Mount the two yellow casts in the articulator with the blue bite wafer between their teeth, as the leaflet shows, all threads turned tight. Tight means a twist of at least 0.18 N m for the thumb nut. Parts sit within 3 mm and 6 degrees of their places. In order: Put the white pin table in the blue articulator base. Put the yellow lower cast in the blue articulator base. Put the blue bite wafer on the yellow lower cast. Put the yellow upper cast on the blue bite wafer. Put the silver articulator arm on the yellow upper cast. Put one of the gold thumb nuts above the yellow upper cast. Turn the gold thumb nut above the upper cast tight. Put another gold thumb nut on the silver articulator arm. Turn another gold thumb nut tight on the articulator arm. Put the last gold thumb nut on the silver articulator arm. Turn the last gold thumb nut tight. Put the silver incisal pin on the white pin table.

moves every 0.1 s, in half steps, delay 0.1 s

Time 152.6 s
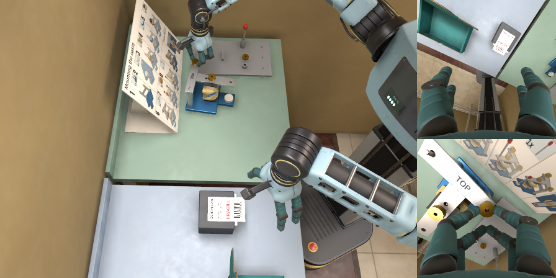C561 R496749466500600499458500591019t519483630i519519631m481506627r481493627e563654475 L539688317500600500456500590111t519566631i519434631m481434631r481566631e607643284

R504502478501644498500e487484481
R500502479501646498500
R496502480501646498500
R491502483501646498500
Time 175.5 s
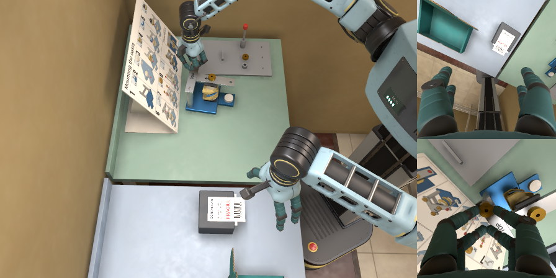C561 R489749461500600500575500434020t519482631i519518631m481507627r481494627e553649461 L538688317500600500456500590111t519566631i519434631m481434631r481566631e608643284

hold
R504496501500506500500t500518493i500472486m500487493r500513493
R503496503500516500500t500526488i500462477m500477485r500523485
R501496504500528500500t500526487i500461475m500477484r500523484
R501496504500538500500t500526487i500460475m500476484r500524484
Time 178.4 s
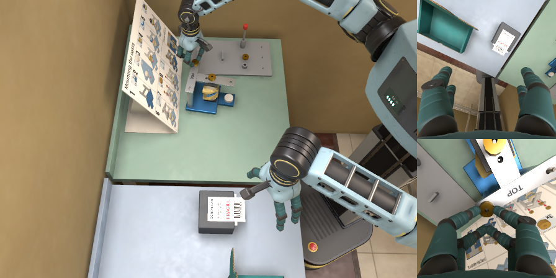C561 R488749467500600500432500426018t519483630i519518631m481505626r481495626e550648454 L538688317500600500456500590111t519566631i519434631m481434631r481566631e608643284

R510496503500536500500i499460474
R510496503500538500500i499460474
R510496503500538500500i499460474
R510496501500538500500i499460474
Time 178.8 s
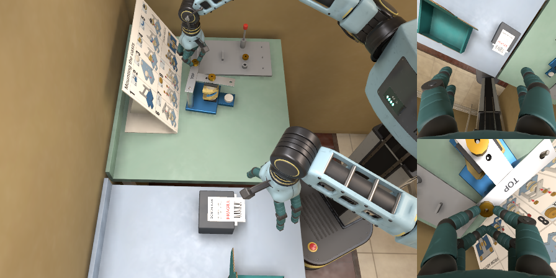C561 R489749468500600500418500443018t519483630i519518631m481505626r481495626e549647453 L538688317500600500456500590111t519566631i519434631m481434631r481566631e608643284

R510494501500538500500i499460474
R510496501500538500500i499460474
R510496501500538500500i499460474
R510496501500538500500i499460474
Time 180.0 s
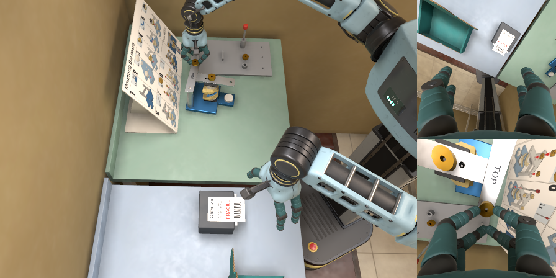C561 R491749469500600500401500490018t519483631i519518631m481505626r481495626e549645451 L538688317500600500456500590111t519566631i519434631m481434631r481566631e608643284

Rt500519492i499468482m500482489r500518489
Rt500507498i500488496m500494497r500506497
R504496499500500500500t500499500i500501500m500501500r500499500
R504496499500498500500t500497500i500503500m500503500r500497500
Rt500495500i500505500m500505500r500495500
R502496499500496500500t500493500i500505499m500511502r500488502
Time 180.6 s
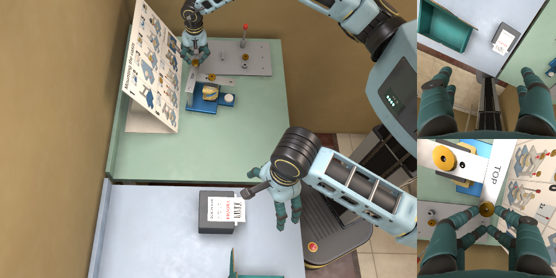C561 R491749469500600500401500489024t518480631i519521632m481508627r481493627e549645451 L539688317500600500456500590111t519566631i519434631m481434631r481566631e608643284

R502496499500496500500t500496500m500513503r500487503
R502498499499492502500t500499500i500501499m500512503r500488503
R501498498499484502500
R497498497500458500500i500499500m500505502r500495502
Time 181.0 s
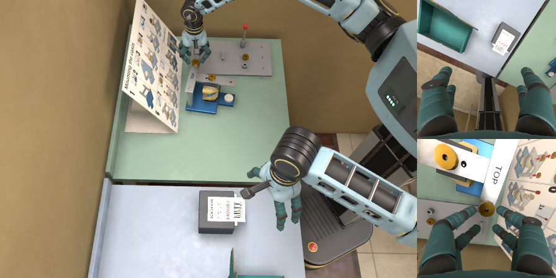C561 R491749469500600500401500484032t518476631i519524631m481521630r481479630e549645451 L538688317500600500456500590111t519566631i519434631m481434631r481566631e607643284

R493496496500432500500
R490498493500404500500
R488498490500386500500
R488498486499376502500
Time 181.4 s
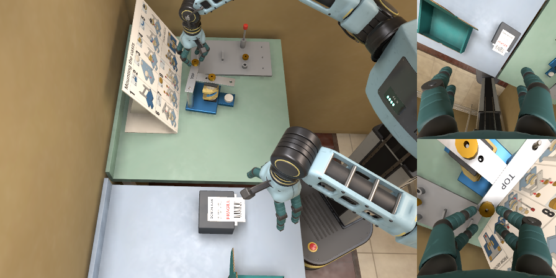C561 R489749468500600500421500439031t518476631i519524631m481524631r481476631e549648453 L539688317500600500456500590111t519566631i519434631m481434631r481566631e607643284

R491496483499372502500
R494496479499372502500
R498496479500372500500
R503498478500372500500
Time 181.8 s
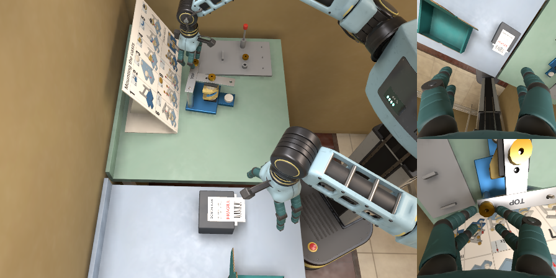C561 R487749465500600500477500403031t518476631i519524631m481524631r481476631e550649456 L539688317500600500456500590111t519566631i519434631m481434631r481566631e608643284

R506498479500372500500
R511498478499372502500
R515496479499372502500
R518496482499372502500e515504527
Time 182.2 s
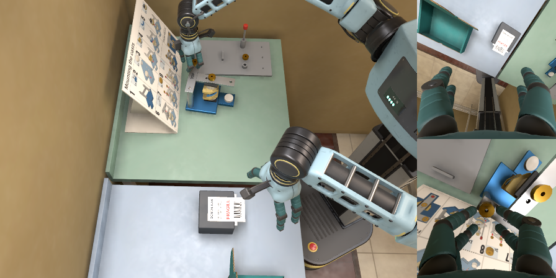C561 R488749461500600500559500419031t518476631i519524631m481524631r481476631e552649459 L538688317500600500456500590111t519566631i519434631m481434631r481566631e607643284

R521498486500372500500
R522498490500372500500
R523498494500372500500
R523496499500380500500
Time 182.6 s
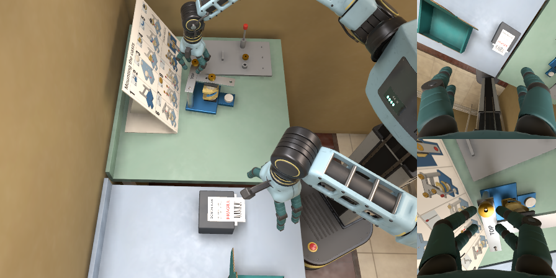C561 R491749460500600500599500484031t518476631i519524631m481524631r481476631e555650464 L539688317500600500456500590111t519566631i519434631m481434631r481566631e607643284

R521496500500392500500
R516498501500428500500
hold
hold
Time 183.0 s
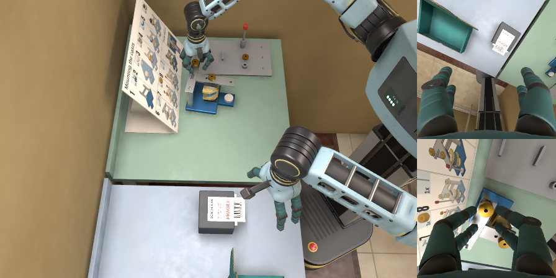C561 R493749460500600500595500531031t518476631i519524631m481524631r481476631e557650468 L539688317500600500456500590111t519566631i519434631m481434631r481566631e607643284

R502498499500498500500
hold
R504496499
hold
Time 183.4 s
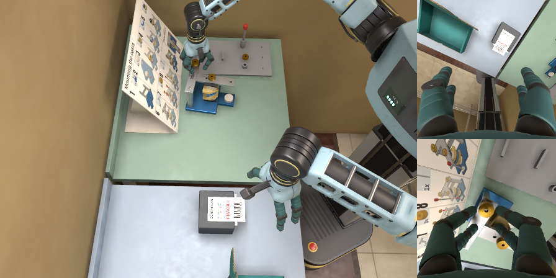C561 R493749460500600500594500533031t518476631i519524631m481524631r481476631e557651468 L538688317500600500456500590111t519566631i519434631m481434631r481566631e607643284

hold
hold
R504498499500502500500t500506500i500495500m500494500r500506500
R503500497499504502500t500503500i500497500m500496499r500504499
R503498497499506502500t500510497i500484496m500483495r500517495
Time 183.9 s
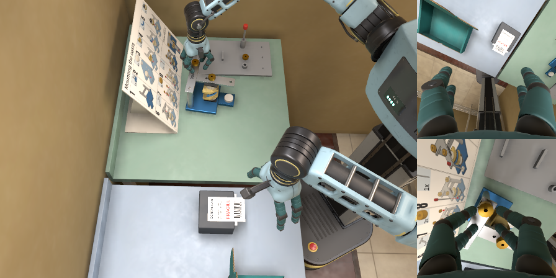C561 R494749460500600500594500533027t518479631i519522631m481522631r481478631e557651468 L539688317500600500456500590111t519566631i519434631m481434631r481566631e607643284

R502498499500506500500t500499500i500496500m500495500r500505500
R504498499500508500500i500501501m500497501r500503501
R502496499500510500500t500499501i500500501m500501502r500499502
R502498499500514500500t500511496i500484494m500488495r500513495
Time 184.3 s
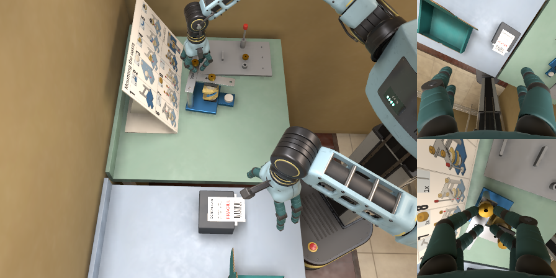C561 R493749460500600500596500530023t518479631i519519631m481514630r481486630e557651468 L539688317500600500456500590111t519566631i519434631m481434631r481566631e607643284

R501498498500516500500t500522491i500469485m500473485r500527485
R501498498502520501500t500527487i500463477m500467478r500533478
R501496498502526501500t500525488i500464478m500475483r500525483
R499496498500534500500
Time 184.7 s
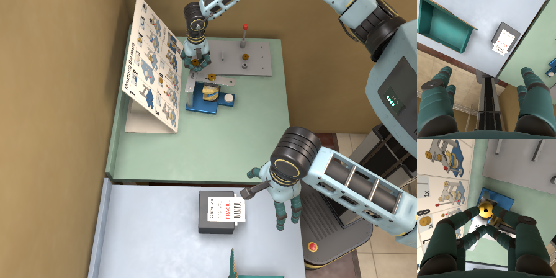C561 R493749460500600500598500519018t518482630i519517631m481505627r481495627e556650467 L538688317500600500456500590111t519566631i519434631m481434631r481566631e607643284

R498496499500538500500
R498496499500534500500
R507498498500490500500
hold
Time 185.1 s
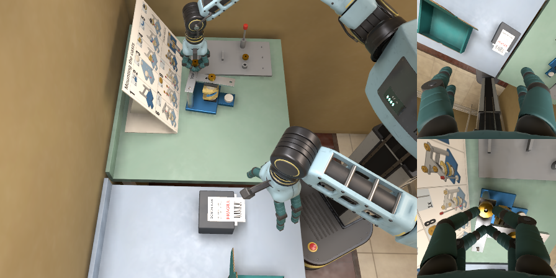C561 R492749459501600500600499501018t518482630i519517631m481505627r481495627e555650465 L538688317500600500456500590111t519566631i519434631m481434631r481566631e608643284

hold
hold
hold
R502496499501516502500
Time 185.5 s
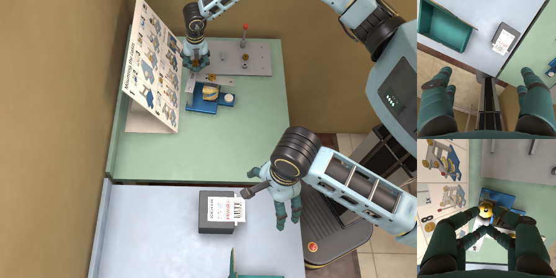C561 R492749459501600500599499511018t518482630i519517631m481505627r481495627e556650466 L538688317500600500456500590111t519566631i519434631m481434631r481566631e608643284

R500496500501532502500
R500496500501540502500
R500496500500540500500
R500496500500528500500
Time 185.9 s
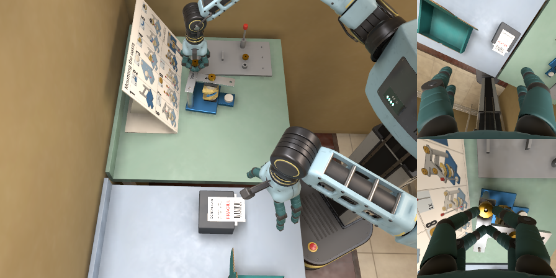C561 R492749459500600500600500494018t517482630i519517631m481505627r481495627e555649465 L538688317500600500456500590111t519566631i519434631m481434631r481566631e608643284

hold
R504496499
Ri499463477
hold
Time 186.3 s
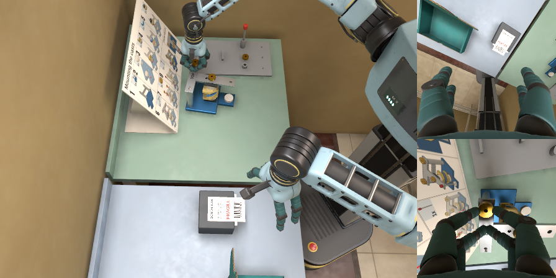C561 R491749460500600500599500486018t517482630i519517631m481505627r481495627e555650464 L538688317500600500456500590111t519566631i519434631m481434631r481566631e608643284

R504496499500504500500
R502496499500512500500
R502496499500520500500
R502496499501520502500i499463477
Ri499463477
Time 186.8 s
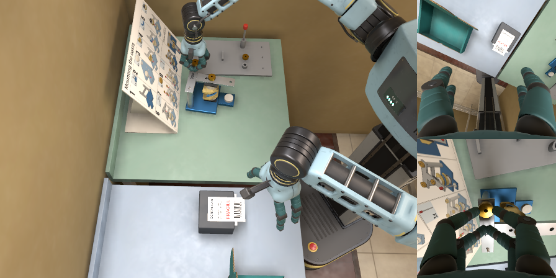C561 R491749460500600500598500478018t517482630i519517631m481505627r481495627e554650464 L538688317500600500456500590111t519566631i519434631m481434631r481566631e608643284

R504496499i499463477
Ri498463477
R504496499500502500500i498463477
Ri498463477
Ri498463477
Rt501519492i498471484m500481488r500519488
Rt501507498i499489496m500493497r500507497
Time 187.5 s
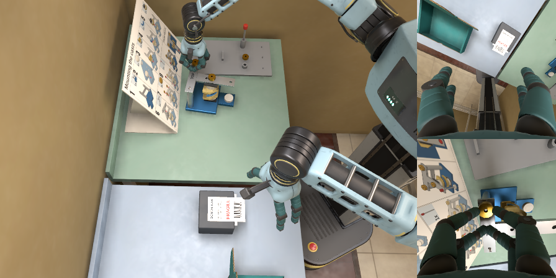C561 R491749460500600500597500477019t517482630i519517631m481505627r481495627e554649464 L538688317500600500456500590111t519566631i519434631m481434631r481566631e608643284

R504496499500500500500t500499500i500501500m500501500r500499500
Rt500497500i500503500m500503500r500497500
Rt500495500i500505500m500505500r500495500
R504496499500498500500t501494500i500506500m500512502r500488502
Rt501494501m500514503r500486503
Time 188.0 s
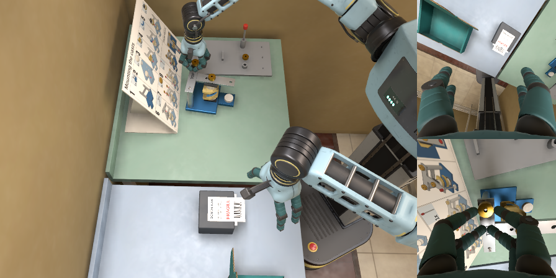C561 R491749460500600500597500477027t517477630i519521631m481509627r481491627e554650464 L539688317500600500456500590111t519566631i519434631m481434631r481566631e608643284

Rt501499501m500512503r500487503
R504496499500498500500m500508502
R504496499500496500500m500505501r500495501
R504492499500498500500m500503501
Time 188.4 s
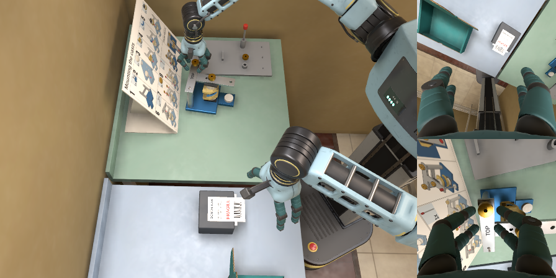C561 R491749460500600500598500479033t518475631i519525631m481522630r481477631e555649464 L539688317500600500456500590111t519566631i519434631m481434631r481566631e607643284

R502472499499508502500
R502446499502524501500
R504408499502552501500
R506378500500578500500
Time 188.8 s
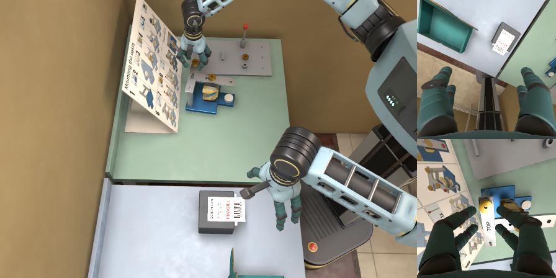C561 R491741460500600501594500467033t518475631i519525631m481524631r481476631e556645465 L538688317500600500456500590111t519566631i519434631m481434631r481566631e607643284

R511356503500602500500
R518350510500616500500
R533360523501624498500
R550378536501628498500
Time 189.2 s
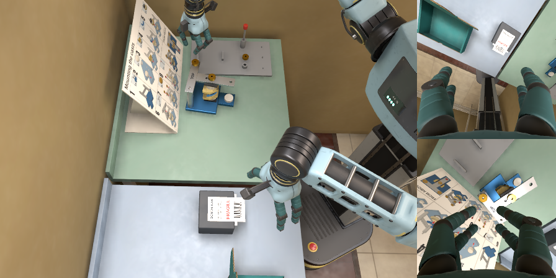C561 R493717461499600500555501417033t518475631i519525631m481524631r481476631e564630464 L539688317500600500456500590111t519566631i519434631m481434631r481566631e607643284

R571402555501630498500e570436511
R591426572501630498500e585452530
R607452587499626498500e595468546
R618474594499622498500e600480549
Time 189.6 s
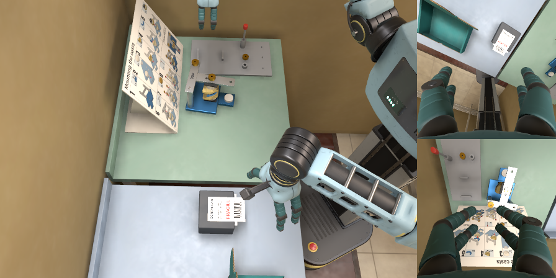C561 R506703473499600500481500402033t518475631i519525631m481524631r481476631e579620469 L539688317500600500456500590111t519566631i519434631m481434631r481566631e607644284

R623494596499620498500e591474525
R622508594501618496500
R615524589501622496500
R603540579501618496500
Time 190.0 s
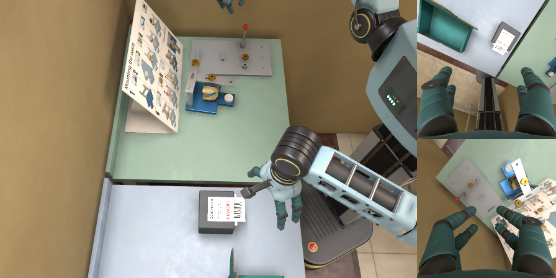C561 R527703489500600499422499438033t518475631i519525631m481524631r481476631e594615471 L539688317500600500456500590111t519566631i519434631m481434631r481566631e607644284

R586560568501592498500
R569578554502556499500
R549594538
R534604525502508499500
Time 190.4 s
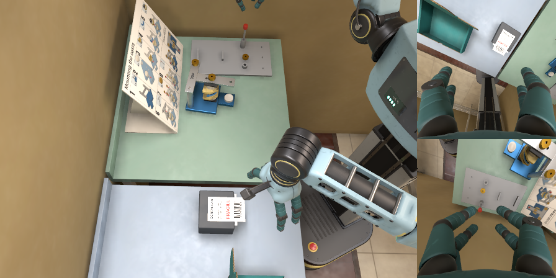C561 R539716499500600499403500476033t518475631i519525631m481524631r481476631e595616472 L539688317500600500456500590111t519566631i519434631m481434631r481566631e607644284

R521610513
R511612503e460556536
R506612500e458564535
R504614499
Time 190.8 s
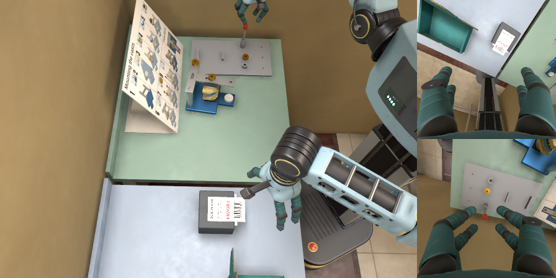C561 R541736501501600500403501477033t518475631i519525631m481524631r481476631e588625478 L538688317500600500456500590111t519566631i519434631m481434631r481566631e607643284

R504614499
R502614499
R502610499
R502602499
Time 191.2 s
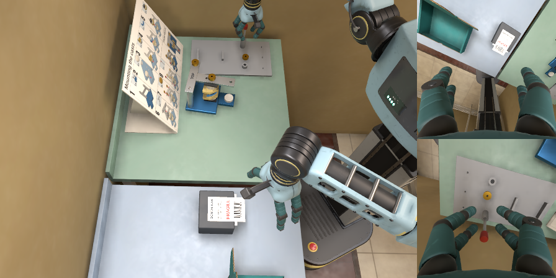C561 R541756501501600500403501477033t518475631i519525631m481524631r481476631e581638482 L539688317500600500456500590111t519566631i519434631m481434631r481566631e607644284

R502578499
R502552499
R503524497
hold
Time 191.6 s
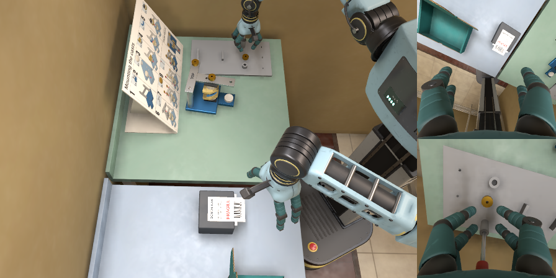C561 R541767501501600500403501477033t518475631i519525631m481524631r481476631e578646484 L538688317500600500456500590111t519566631i519434631m481434631r481566631e607644284

R502500499499500502500
hold
hold
hold
